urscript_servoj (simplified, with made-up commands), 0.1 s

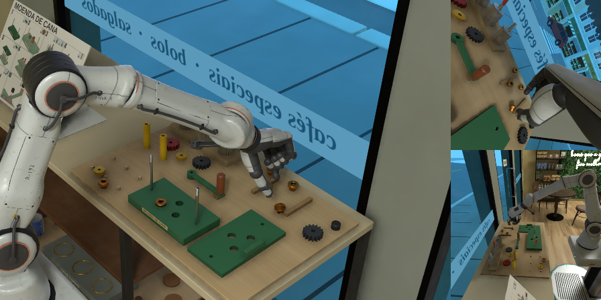R joints 17 15 106 38 25 -93, 709 -137 106, 22 -29 -93, 88 47 7, 29, tips 21 32 177, 22 101 178, 9 62 105, -14 57 94, -30 55 85. Torso joints 506. Base. Camera -379 -1063 1176, 58 58 -57, 73 -68 5
servoj([0.2902, 0.2702, 1.8424, 0.6601, 0.4303, -1.6273])
rq_move(202)
set_thumb([0.021, 0.032, 0.177])
set_index([0.022, 0.101, 0.178])
set_middle([0.009, 0.062, 0.105])
set_ring([-0.014, 0.057, 0.094])
set_little([-0.030, 0.055, 0.085])
set_torso([0.506])
set_base([0.000, 0.000, 0.0000])

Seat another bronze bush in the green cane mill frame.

servoj([0.4019, 0.3776, 1.7047, 0.7199, 0.7694, -1.9131])
rq_move(201)
set_index([0.021, 0.101, 0.178])
set_base([0.000, 0.000, -0.0002])
